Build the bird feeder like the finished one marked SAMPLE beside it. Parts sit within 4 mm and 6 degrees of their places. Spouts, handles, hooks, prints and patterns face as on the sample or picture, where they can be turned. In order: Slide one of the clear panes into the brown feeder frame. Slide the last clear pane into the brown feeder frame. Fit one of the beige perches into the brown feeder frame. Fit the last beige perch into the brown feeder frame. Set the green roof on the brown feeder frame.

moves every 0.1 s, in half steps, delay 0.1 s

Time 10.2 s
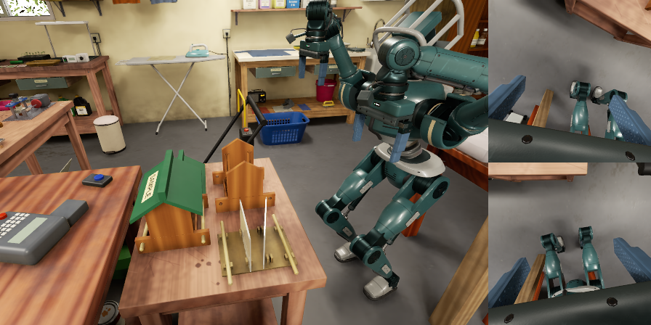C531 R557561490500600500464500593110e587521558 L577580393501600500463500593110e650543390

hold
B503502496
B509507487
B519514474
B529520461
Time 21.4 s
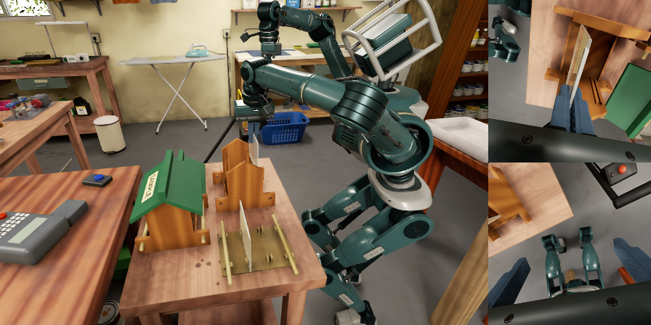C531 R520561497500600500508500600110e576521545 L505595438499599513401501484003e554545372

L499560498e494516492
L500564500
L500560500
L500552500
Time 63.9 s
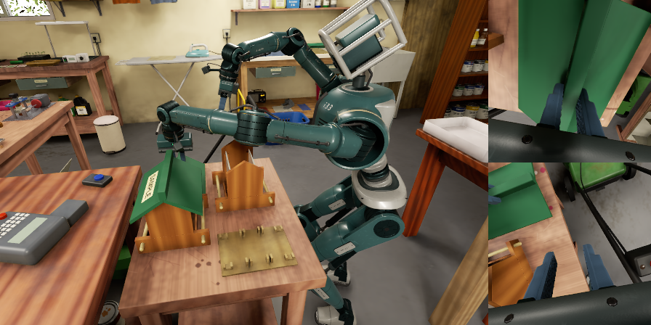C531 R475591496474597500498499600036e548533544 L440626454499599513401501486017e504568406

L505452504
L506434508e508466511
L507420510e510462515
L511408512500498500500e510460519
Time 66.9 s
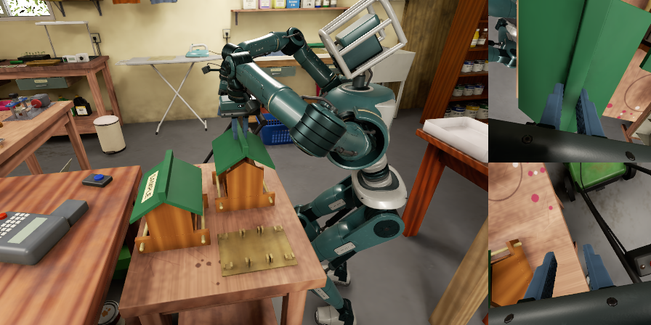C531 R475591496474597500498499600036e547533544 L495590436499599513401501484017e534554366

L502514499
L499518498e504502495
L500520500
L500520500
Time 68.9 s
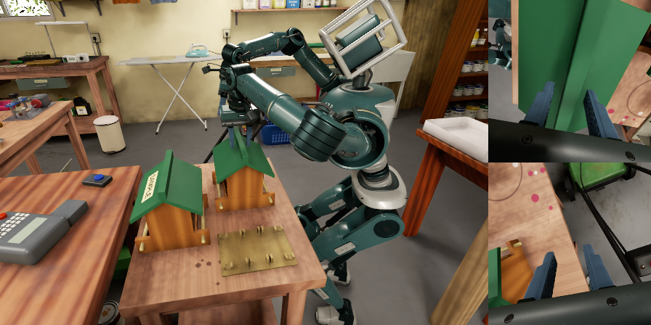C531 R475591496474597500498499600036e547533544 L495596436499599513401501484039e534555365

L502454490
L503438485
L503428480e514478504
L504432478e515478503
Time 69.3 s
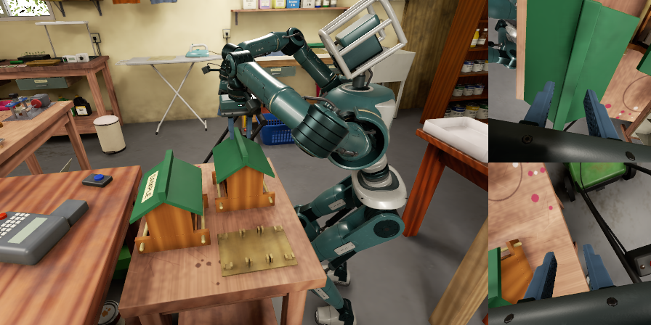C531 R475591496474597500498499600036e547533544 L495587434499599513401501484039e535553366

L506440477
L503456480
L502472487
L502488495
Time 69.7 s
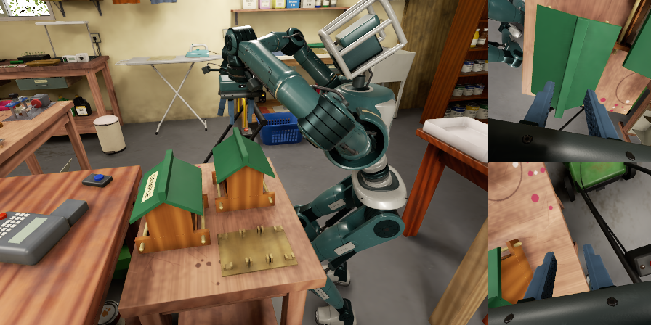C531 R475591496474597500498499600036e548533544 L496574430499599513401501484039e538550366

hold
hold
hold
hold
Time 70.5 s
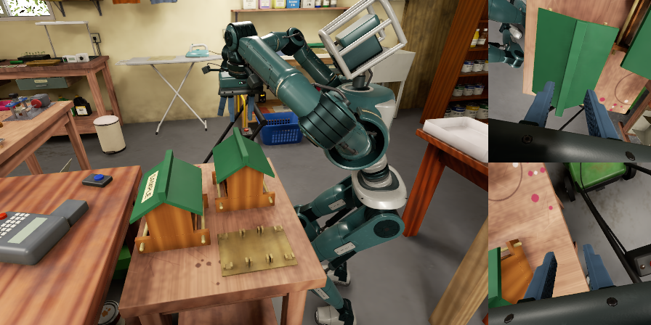C531 R475591496474597500498499600036e548533544 L496573429499599513401501484039e538549366

hold
hold
hold
hold
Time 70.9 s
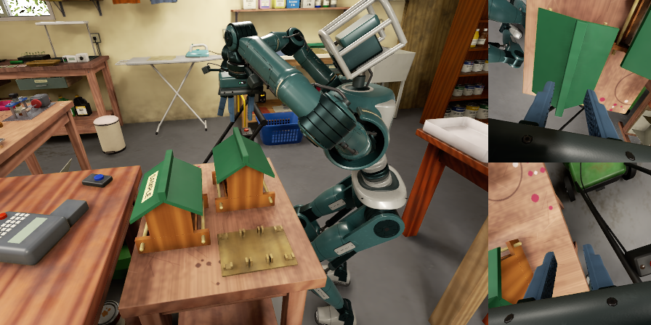C531 R475591496474597500498499600036e548533544 L496573429499599513401501484039e538549366

done
